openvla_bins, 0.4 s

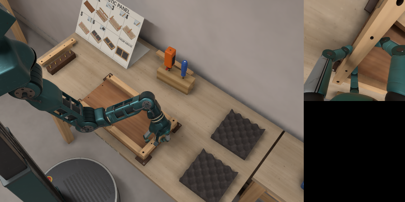R 36 168 1448, 1 56 83, -75 -54 37, 59, tips 0 -13 154, 44 25 152, -44 25 152. Base. Camera 1351, 0 -55 -84

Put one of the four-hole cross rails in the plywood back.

128 133 135 128 128 128 77 128 128 128 128 128 128 128 128 128 128 128 128
